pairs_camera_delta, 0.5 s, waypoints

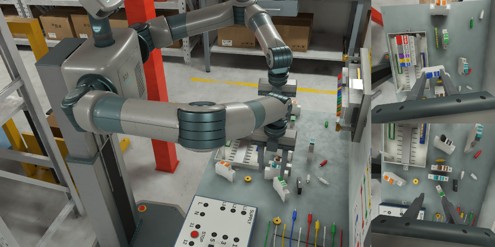R 285 154 1186, 9 78 61, 94 14 -32, 58. L 336 -15 1344, 10 79 60, 97 7 -25, 44. Base. Camera 977, -9 -79 -61

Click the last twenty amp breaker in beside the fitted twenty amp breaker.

R: position x=+0 y=-1 z=+0 rotation rx=-0.1 ry=+0.0 rz=+0.0 | L: position x=-109 y=-2 z=+36 rotation rx=+0.7 ry=+4.1 rz=+3.5 grip=-13 | base forward=+0 left=+0 turn_left=+0.0
